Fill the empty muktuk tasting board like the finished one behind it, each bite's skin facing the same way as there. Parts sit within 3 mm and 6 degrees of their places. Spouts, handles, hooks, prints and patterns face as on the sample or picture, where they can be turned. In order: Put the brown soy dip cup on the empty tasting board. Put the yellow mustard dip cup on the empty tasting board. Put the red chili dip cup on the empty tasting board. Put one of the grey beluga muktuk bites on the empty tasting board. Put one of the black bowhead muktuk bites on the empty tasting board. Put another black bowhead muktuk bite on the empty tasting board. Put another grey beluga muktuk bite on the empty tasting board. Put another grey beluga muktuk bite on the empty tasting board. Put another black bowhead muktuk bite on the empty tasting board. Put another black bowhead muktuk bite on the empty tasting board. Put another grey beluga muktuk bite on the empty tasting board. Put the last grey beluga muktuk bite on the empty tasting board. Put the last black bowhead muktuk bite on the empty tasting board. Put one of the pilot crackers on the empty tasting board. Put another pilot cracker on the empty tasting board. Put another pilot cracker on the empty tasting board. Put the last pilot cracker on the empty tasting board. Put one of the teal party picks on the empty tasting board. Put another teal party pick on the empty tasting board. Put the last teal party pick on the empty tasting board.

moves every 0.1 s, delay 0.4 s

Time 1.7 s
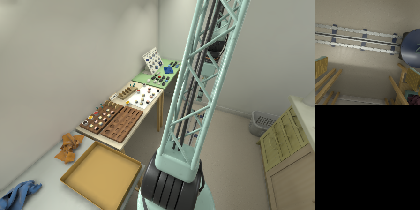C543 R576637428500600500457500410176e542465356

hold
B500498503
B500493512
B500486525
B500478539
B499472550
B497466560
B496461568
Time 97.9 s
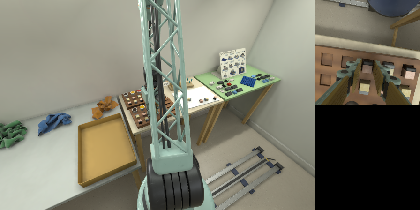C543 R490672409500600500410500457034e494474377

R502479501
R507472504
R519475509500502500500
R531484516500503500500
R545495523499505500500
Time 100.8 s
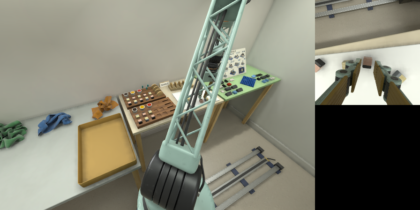C543 R595667458499600500400499491034e560495388

R500508500
R500513500
R500514500
R500514500
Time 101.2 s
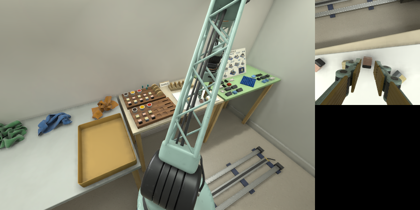C543 R595667458500600500400500491034e560495388

R500511500
R500507500
R500504500
hold
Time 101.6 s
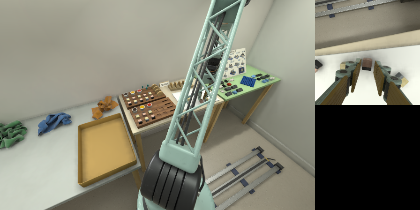C543 R595673458500600500400500491033e561498391

R500500500500500500491
R500500500
hold
hold
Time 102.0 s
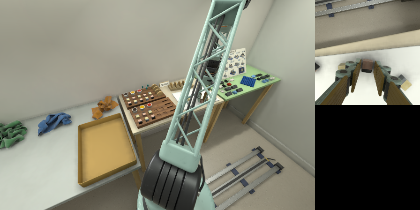C543 R595675458500600500400500491033e562499392

hold
hold
R500496500
R498490500
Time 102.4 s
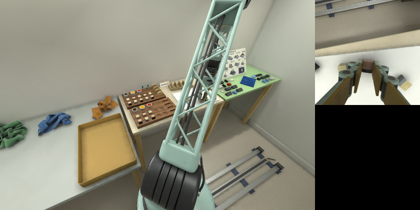C543 R595675458500600500400500491025e562499392

R493479498500499500500
R485472495500498500500
R471473490500497500500
R457481486499496500500
R446491483499495500500
R441497481499494501500
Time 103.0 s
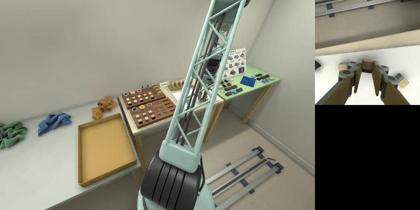C543 R593670458500600500400500490025e558494388

R438500479499493501500
R438500479499493501500
R438500479499494501500
R438500479499494502500
